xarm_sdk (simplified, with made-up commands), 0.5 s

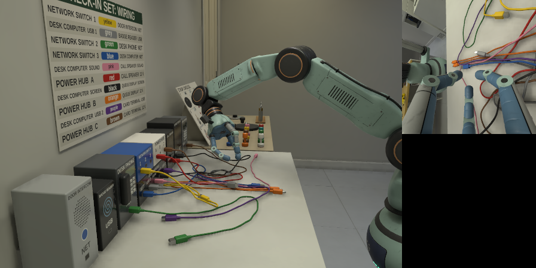R 441 -93 88, -47 60 -65, 45 -47 -76, 29, tips 0 -22 147, 19 11 147, -19 11 147. Base. Camera 354 903 381, 18 -96 -22, -98 -19 -1
arm.set_servo_cartesian([440.9, -93.4, 88.4, -130.4, -2.9, 40.4])
arm.set_gripper_position(172)
arm.move_thumb(0.0, -22.4, 146.9)
arm.move_index(19.3, 10.9, 146.9)
arm.move_middle(-19.5, 11.3, 146.7)
base.move(0.0, 0.0, 0.0)

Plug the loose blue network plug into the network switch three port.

arm.set_servo_cartesian([410.8, -64.4, 70.5, -131.6, -0.1, 66.5])
arm.move_thumb(0.0, -21.6, 146.2)
arm.move_index(19.5, 10.9, 147.0)
arm.move_middle(-19.6, 11.6, 146.8)
